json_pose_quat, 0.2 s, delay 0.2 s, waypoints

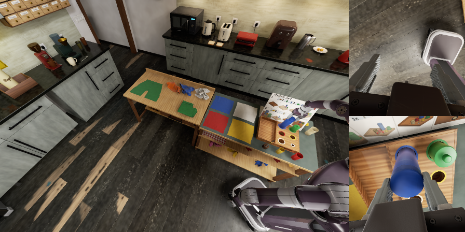R 481 -501 197, 1 0 -100, -82 -57 0, 55. L 259 487 336, 0 0 -100, 0 -100 0, 94. Base. Camera 392 813 1286, 51 -25 -82, -47 -88 -3
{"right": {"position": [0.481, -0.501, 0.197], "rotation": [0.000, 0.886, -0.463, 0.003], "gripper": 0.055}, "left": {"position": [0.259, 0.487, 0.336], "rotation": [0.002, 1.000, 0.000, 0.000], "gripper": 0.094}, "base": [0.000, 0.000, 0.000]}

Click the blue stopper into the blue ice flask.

{"right": {"position": [0.480, -0.501, 0.192], "rotation": [-0.003, 0.887, -0.462, 0.002], "gripper": 0.046}, "left": {"position": [0.260, 0.486, 0.336], "rotation": [0.000, 1.000, 0.000, 0.000]}}
